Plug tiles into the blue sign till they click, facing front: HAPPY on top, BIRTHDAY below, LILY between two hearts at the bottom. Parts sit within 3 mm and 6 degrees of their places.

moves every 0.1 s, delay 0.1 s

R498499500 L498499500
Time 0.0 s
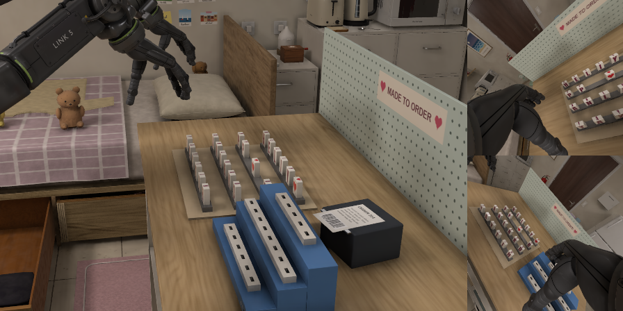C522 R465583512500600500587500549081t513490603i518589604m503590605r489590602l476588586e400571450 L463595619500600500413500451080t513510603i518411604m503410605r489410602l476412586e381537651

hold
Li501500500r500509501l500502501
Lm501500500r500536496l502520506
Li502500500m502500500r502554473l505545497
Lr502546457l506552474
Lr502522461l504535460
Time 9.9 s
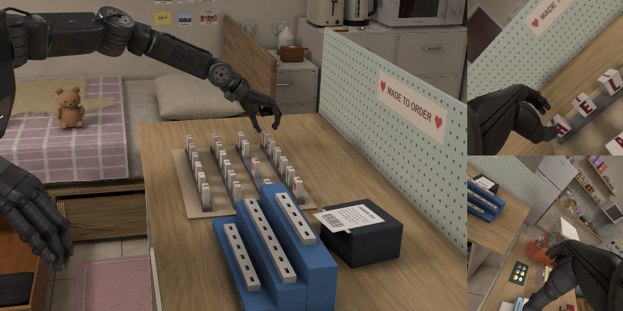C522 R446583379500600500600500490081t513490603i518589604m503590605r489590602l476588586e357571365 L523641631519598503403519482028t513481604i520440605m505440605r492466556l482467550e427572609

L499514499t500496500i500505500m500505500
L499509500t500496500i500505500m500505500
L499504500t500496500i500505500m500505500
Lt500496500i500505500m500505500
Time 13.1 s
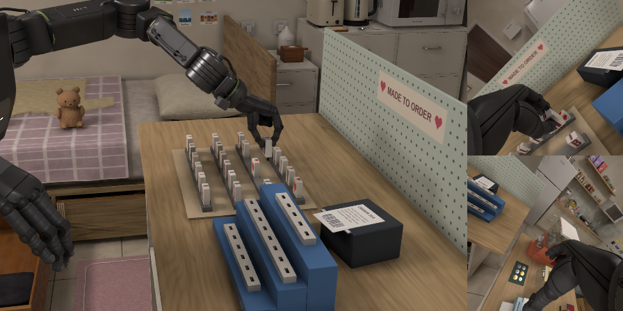C522 R446583379500600500600500490081t513490603i518589604m503590605r489590602l476588586e357572365 L519619546518598504404518479010t513473605i520451606m505451605r492465548l482465543e440560598

L496492433e533489452
L499494435e530495451
L505497441499499500500e526500452
L511500450e522502454
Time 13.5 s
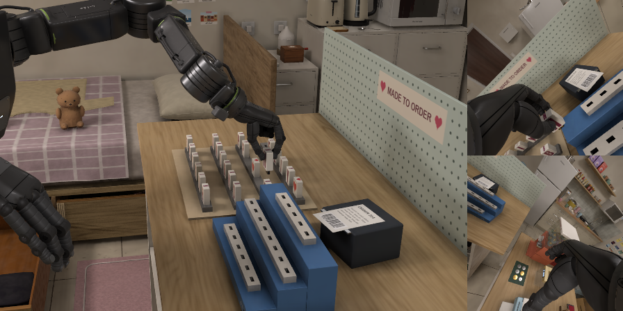C522 R446583379500600500600500490081t513490603i518589604m503590605r489590602l476588586e357571365 L519617523517598504404517479010t513473605i520451606m505451605r492465548l482465543e451556583

L515503462
L515505474
L512504485
hold
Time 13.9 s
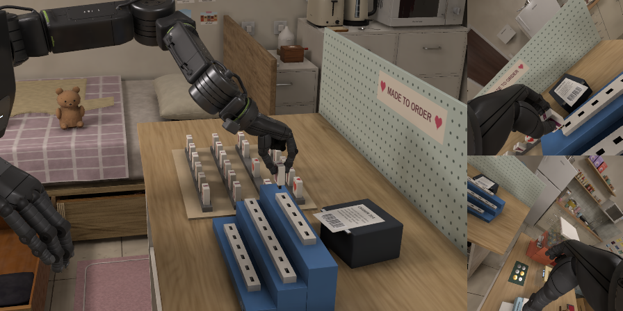C522 R446583379500600500600500490081t513490603i518589604m503590605r489590602l476588586e357571365 L524618510517599504404517478009t513473605i520451606m505451605r492465548l482465543e458557569

hold
L500500501
hold
hold
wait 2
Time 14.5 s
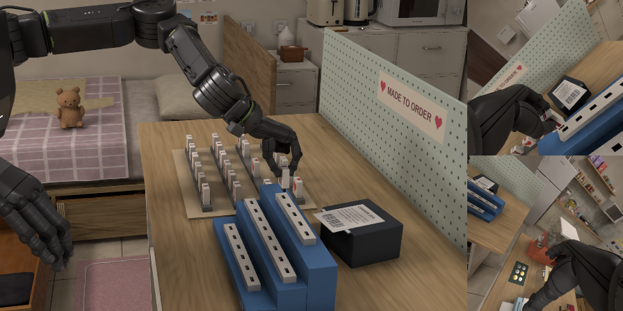C522 R446583379500600500600500490081t513490603i518589604m503590605r489590602l476588586e357571365 L525618509517598503404517478009t513473605i520451606m505451605r492465548l482465543e459558567

L499499502
L499499503
hold
Lt502486496i498507498r499499499
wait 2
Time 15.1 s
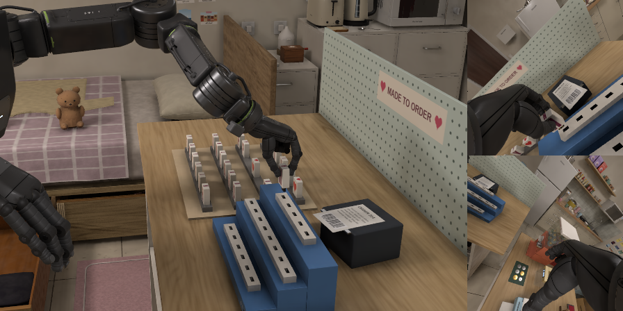C522 R446583379500600500600500490081t513490603i518589604m503590605r489590602l476588586e357571365 L525618509517598503404517478009t513473605i520451606m505451605r492465547l482465543e458558567

L499502500501501502500
L500504499502502503500
L500506499
L499505499
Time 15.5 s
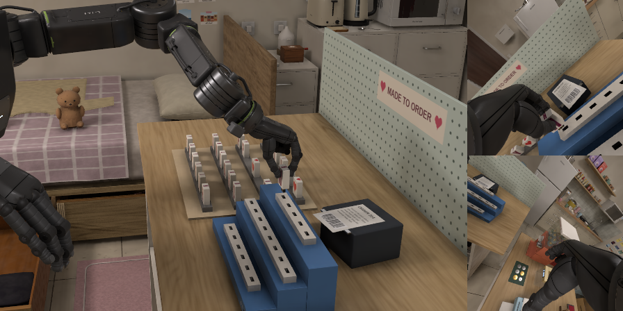C522 R446583379500600500600500490081t513490603i518589604m503590605r489590602l476588586e357571365 L525619509515599504403516479009t513473605i520451606m505451605r491464547l482465543e459559566

L499505500
L499504501
L499504501
L499504501
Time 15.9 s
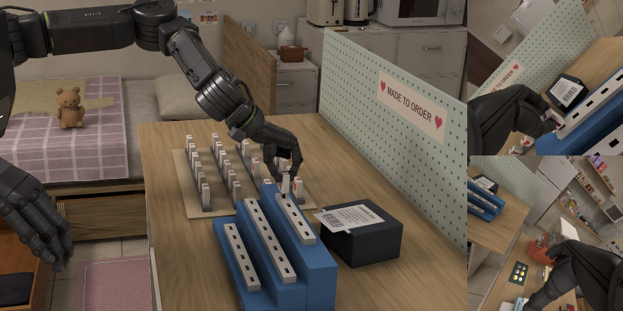C522 R446583379500600500600500490081t513490603i518589604m503590605r489590602l476588586e357571365 L525621508514599505403515480009t513473605i520451606m505451605r491464547l482465543e459560566

L499504501
L499503501
L499502501
hold
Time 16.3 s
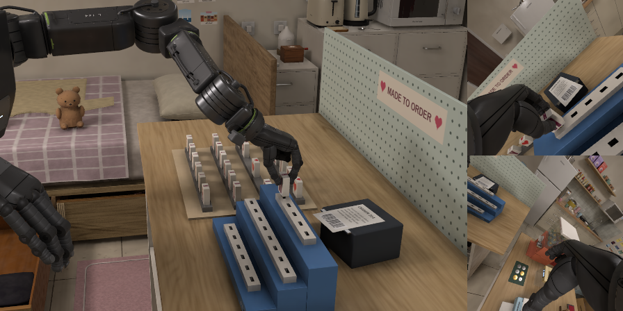C522 R446583379500600500600500490081t513490603i518589604m503590605r489590602l476588586e357571365 L525623508514599505403515480009t513473605i520451606m505451605r491464547l482465543e459560565

hold
hold
L498503501t503474489i498514494m499512494r500500501
L498507501t506460476i496522489m499519489
L499511501t508453465i495527484m498524484
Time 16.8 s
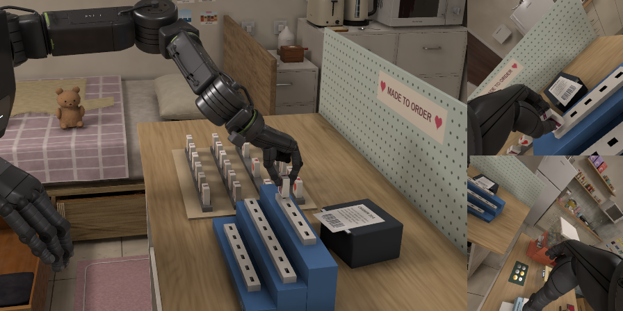C522 R446583379500600500600500490081t513490603i518589604m503590605r489590602l476588586e357571365 L525623508514599505403515480009t513473605i520451606m505451605r491464547l482465543e459561565

L499512501
L499515501i494528484m499525484r500500499
L499518501
L500518501i495527485
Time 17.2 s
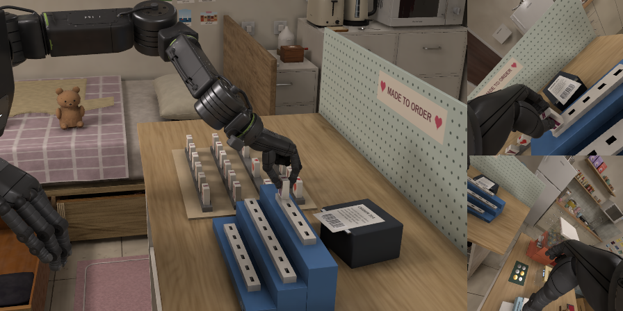C522 R446583379500600500600500490081t513490603i518589604m503590605r489590602l476588586e357571365 L525625508515599505403516480007t513470604i520451606m505451605r491464548l482465543e459562565

L500516502
L500510501e500499498
L500503501
L500499501
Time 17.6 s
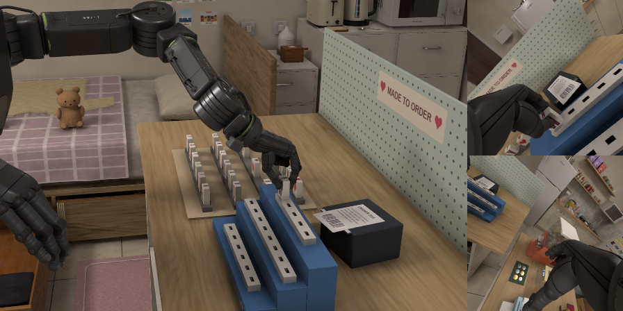C522 R445583379500600500600500490081t513490603i518589604m503590605r489590602l476588586e357571365 L525625509516599505403516480007t513470603i520450606m505450605r491464547l482465543e459562565

L500496501
L499496501
L499496501
L499497501500500500500
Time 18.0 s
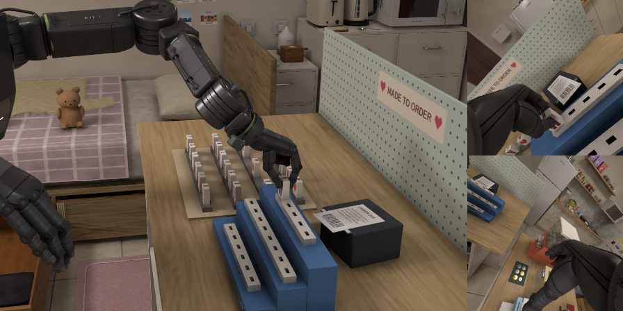C522 R446583379500600500600500490081t513490603i518589604m503590605r489590602l476588586e357572365 L525625509514599505403515480007t513470604i520451606m505451606r491464547l482465543e459561565

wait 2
L499498501t506461476i496521489m499520488
L499499501t501486495i499508498m500507497
Lt500501500i500499500m500499500
Li499498500
Lt500501500i499498500m500498500
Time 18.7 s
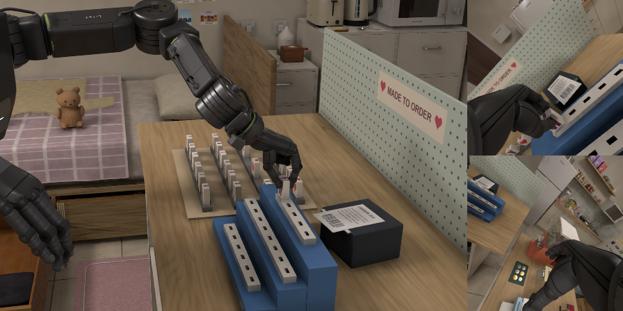C522 R446583379500600500600500490081t513490603i518589604m503590605r489590602l476588586e357572365 L525624509514599505403515480009t513472604i520450606m505450606r491464547l482465543e459561565

Lt500501499i499498499m500498499
Lt500504499i500495499m500495499r500501501l500500501
Lt500507500i500493500m500493500r500501504l500501503
Lt500505501i501495500m500495500r500501503
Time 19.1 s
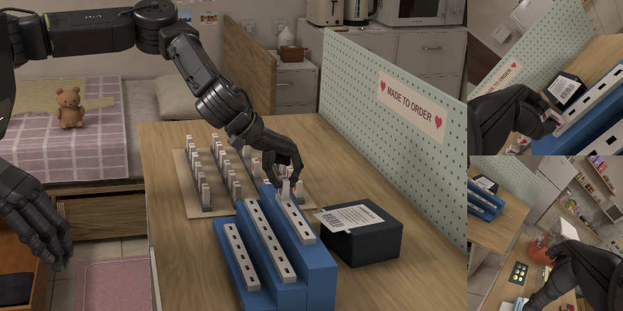C522 R446583379500600500600500490081t513490603i518589604m503590605r489590602l476588586e357572365 L525624508514599505403515480015t513474604i519447605m505447605r491464547l482465543e459561565

Lr500501506l501502503
L498494501t500504501i500496500m500496500l501501503
L496485501t500506500i500494500m500494500r500501504
L493479507r500500502
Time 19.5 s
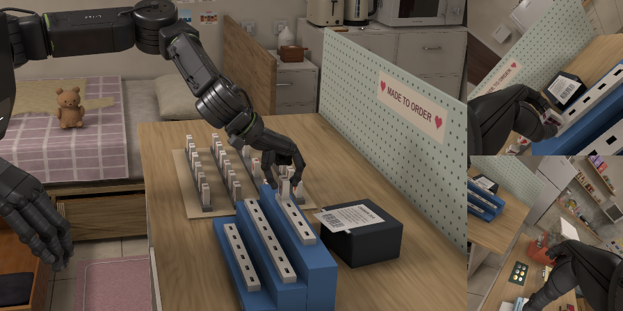C522 R446583379500600500600500490081t513490603i518589604m503590605r489590602l476588586e357572365 L525624509514599505403515480026t513480605i520441605m505442605r491466553l482467547e459561565

L490478517l500500502
L487485531t500501500r500500501
L485494547e482494543
L485503559500501500500e477498549
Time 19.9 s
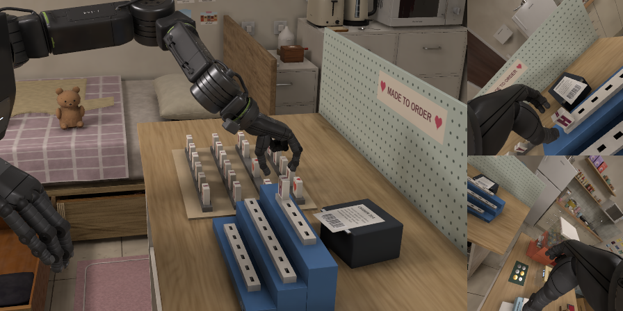C522 R446583379500600500600500490081t513490603i518589604m503590605r489590602l476588586e357572365 L522618513515599505403515480036t513485605i520436606m505436606r492466555l482467550e457557571

L486508566e472502552
L487510568500500499500e468505551
L489509569e465506548
L489509569e463507544
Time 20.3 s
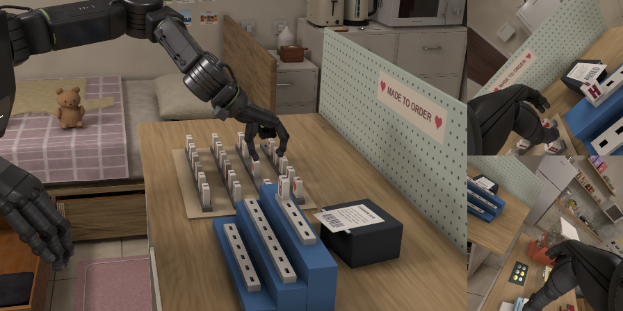C522 R446583379500600500600500490081t513490603i518589604m503590605r489590602l476588586e357571365 L518619534515599505403516481036t513485605i520436606m505436606r492466556l482467550e448557589

L488509568e460507542
L486510568500501500500e459508538
L486510568
L484511568500500499500
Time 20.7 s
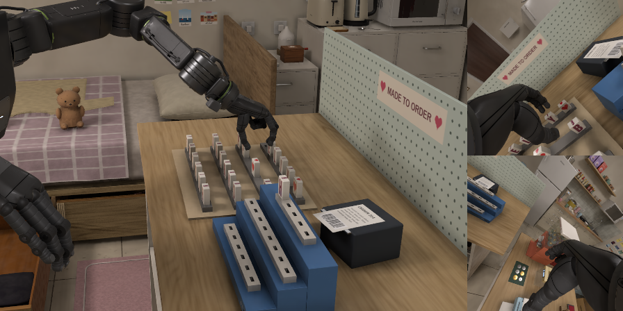C522 R446583379500600500600500490081t513490603i518589604m503590605r489590602l476588586e357571365 L514622557516599505403516481036t513485605i520436606m505436606r492466556l482467550e434560604

L483510567
L481510567500500499500
L479510566
L475510565500500499500
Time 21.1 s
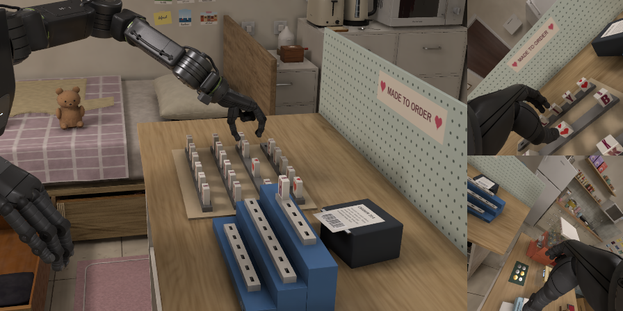C522 R446583379500600500600500490081t513490603i518589604m503590605r489590602l476588586e356570365 L508626580517598504403517482036t513485605i520436606m505436606r492466556l482467550e418563614

L471509563
L468509561500500499500e450512513
L466510560e452512508
L469512557500500499500e459512505
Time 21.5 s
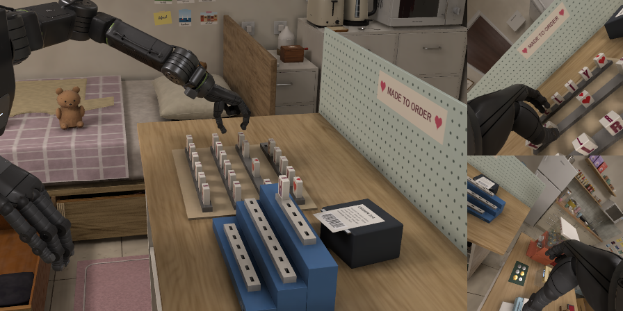C522 R446583379500600500600500490081t513490603i518589604m503590605r489590602l476588586e357570365 L499630602518598504403518482036t513485605i520436606m505436606r492466556l482467550e401567619

L475513552
L482516544
L488519533
L493517521500500500500
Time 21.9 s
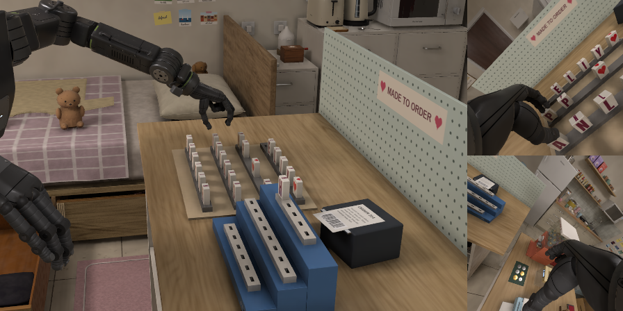C522 R446583379500600500600500490081t513490603i518589604m503590605r489590602l476588586e357571365 L490634620518598504403519482036t513485605i520436606m505436606r492466556l482467550e390570621

hold
hold
hold
hold
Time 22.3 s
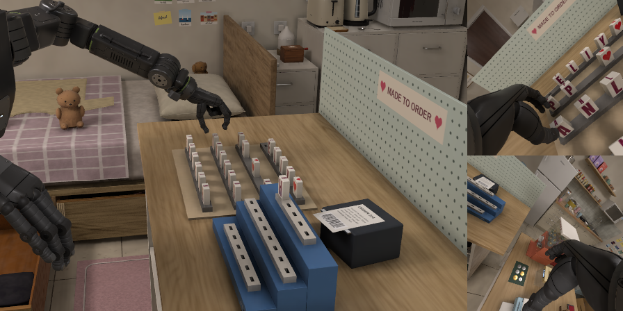C522 R446583379500600500600500490081t513490603i518589604m503590605r489590602l476588586e357571365 L489639625518598504403519482036t513485605i520436606m505436606r492466556l482467550e390570621

hold
hold
L499499498
hold
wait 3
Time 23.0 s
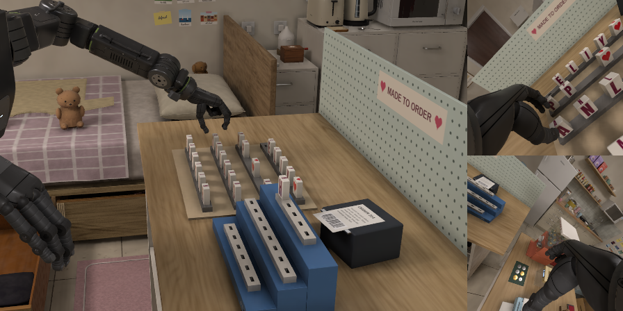C522 R446583379500600500600500490081t513490603i518589604m503590605r489590602l476588586e357571365 L489639625518598504403519482036t513485605i520436606m505436606r492466556l482467550e390570621

L500506500t500494500i500506500m500506500
L500513500
L500517500t500494500i500506500
L499517501t500495500i500506500m500506500
L499514500t500495500i500506500m500506500
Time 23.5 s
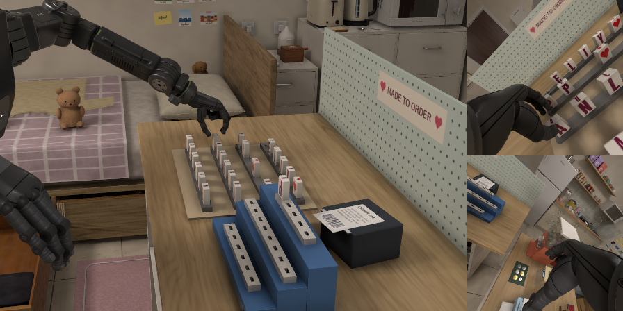C522 R446583379500600500600500490081t513490603i518589604m503590605r489590602l476588586e357571365 L489642625518598504403519482025t513480605i520442606m505442606r492466556l482467550e392570621

L499509500t500495500i500506500m500506500
L499505500t500495500i500506500m500506500
Lt500495500i500506500m500506500
Li500506500m500506500
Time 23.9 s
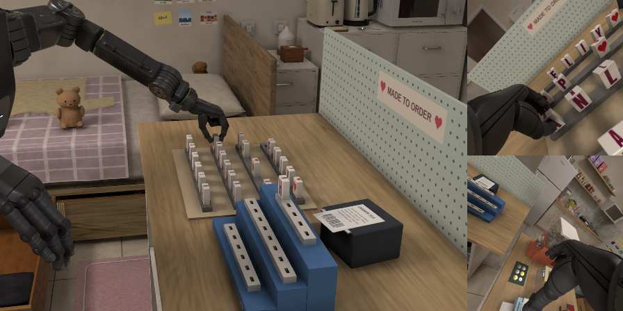C522 R446583379500600500600500490081t513490603i518589604m503590605r489590602l476588586e357571365 L489646625518598504403519482013t513474605i520448606m505448606r492466556l482467550e394570621

Lt500496499i499502499m500502499
Lt500491497i499504498m500503497r500500498l500500499
Lt501486495i499505497m500505496l501500498
Lr500500497
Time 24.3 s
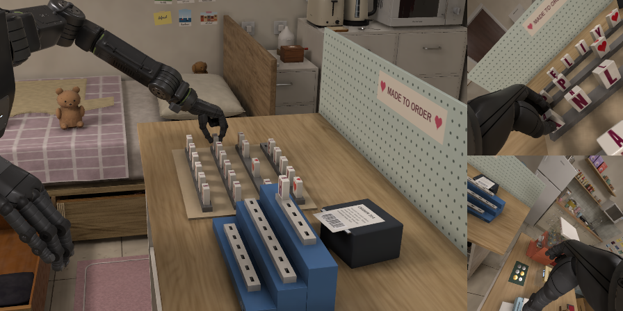C522 R446583379500600500600500490081t513490603i518589604m503590605r489590602l476588586e357571365 L489646625518598504403519482011t513474605i520450606m505450606r492466555l482467550e394570621

L499499500i499506498l501499498
L499494500t501488496r500500498l501500498
L499485500r500500498
L499474498r500500498l500500498
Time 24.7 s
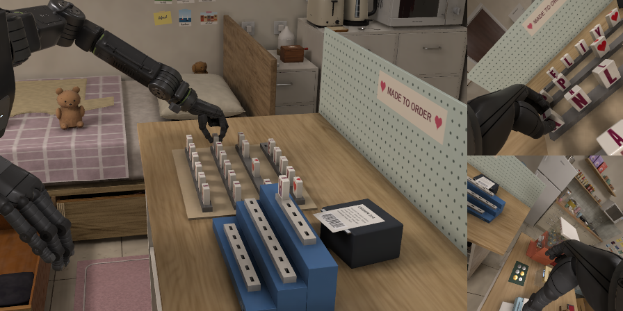C522 R446583379500600500600500490081t513490603i518589604m503590605r489590602l476588586e357571365 L489646625518598504403519482010t513472604i520450605m506450605r492466553l483467547e394570621

L500464495
L502461487r500500498l500500498
L504462476
L508470462
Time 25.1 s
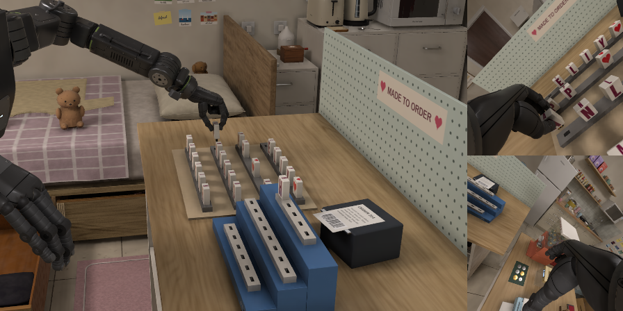C522 R446583379500600500600500490081t513490603i518589604m503590605r489590602l476588586e357571365 L489636623518598504403519482010t513473604i520450605m506450605r492466550l482467545e389569621

L511479449t502488496r500499498l500499499
L514486440
L515490436
L515492434
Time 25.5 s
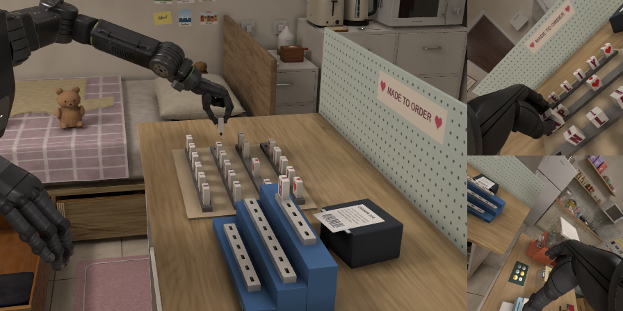C522 R446583379500600500600500490081t513490603i518589604m503590605r489590602l476588586e357571365 L493628608518598504403519482010t513473604i520450605m506450605r492466548l482466544e392568621

L514492434
L514492434499500500500
L514492434
L514492434
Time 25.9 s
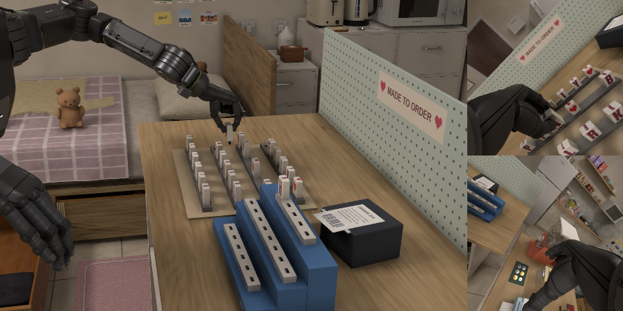C522 R446583379500600500600500490081t513490603i518589604m503590605r489590602l476588586e357571365 L499625585518598504403519482010t513473604i520450605m506450605r492466548l482466544e406566618

L514492434500500501500
L514492434
L514492434
L514492434e551494463
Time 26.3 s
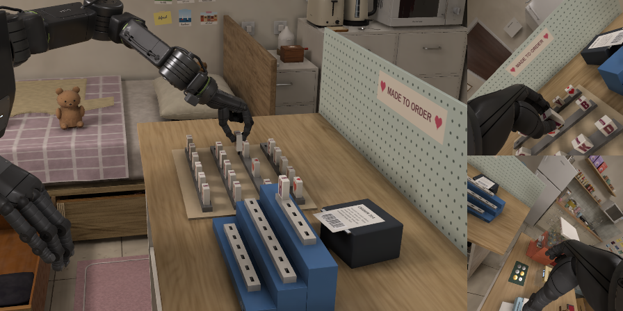C522 R446583379500600500600500490081t513490603i518589604m503590605r489590602l476588586e357571365 L504622563517598504403518481010t513473604i520450605m506450605r492466548l482466544e423564611

L514492434499500500500e550493457
L514492434e547494454
L514492434e544497450
L514492434e541492445
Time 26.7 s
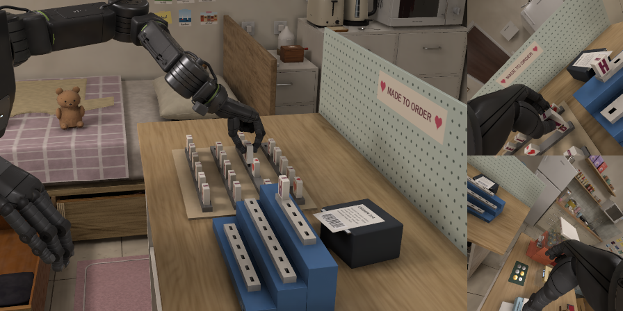C522 R446583379500600500600500490081t513490603i518589604m503590605r489590602l476588586e357571365 L510620540517598503403517481010t513473604i520450605m506450605r492466548l482466544e441562598

L513492434500500500500e537481440
L514492436e532472435
L516492438500499500500e526473433
L519494446e520485439
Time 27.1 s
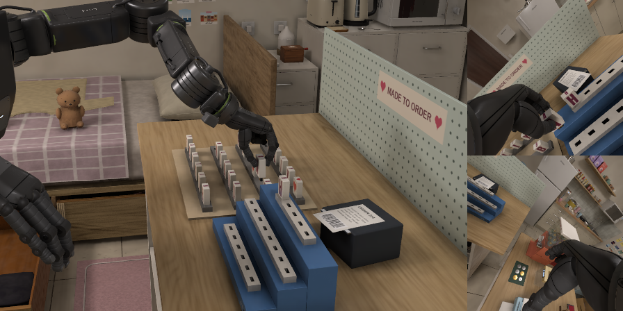C522 R446583379500600500600500490081t513490603i518589604m503590605r489590602l476588586e357571365 L515618517517599504403517481010t513473604i520450605m506450605r492466548l482466544e454557578

L522498456e514497450
L523502471
L522505486
L517506496
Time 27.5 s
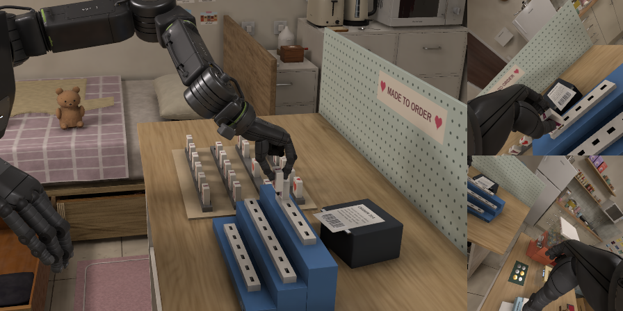C522 R446583379500600500600500490081t513490603i518589604m503590605r489590602l476588586e357571365 L523617501516599504403517480010t513473604i520450605m506450605r492466548l482466544e460554560

hold
hold
hold
hold
